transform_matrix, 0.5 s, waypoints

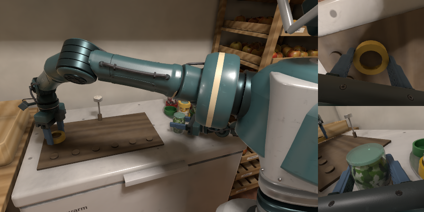R 335 361 48, 8 99 -10, 100 -8 0, 56. L 53 765 46, 0 0 -100, 98 18 0, 61. Base. Camera -413 219 506, 85 25 -45, 31 -95 5
right matrix: 0.008 0.997 0.078 0.335 0.101 -0.079 0.992 0.361 0.995 0.000 -0.101 0.048; gripper: 0.056
left matrix: -0.180 0.984 -0.001 0.053 0.984 0.180 0.002 0.765 0.002 0.000 -1.000 0.046; gripper: 0.061
base: 0.000 0.000 0.000

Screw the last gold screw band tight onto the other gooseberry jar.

right matrix: 0.007 0.997 0.080 0.334 0.101 -0.080 0.992 0.361 0.995 0.002 -0.101 0.048; gripper: 0.049
left matrix: -0.252 0.968 0.007 0.110 0.968 0.252 -0.004 0.678 -0.005 0.006 -1.000 0.092; gripper: 0.051
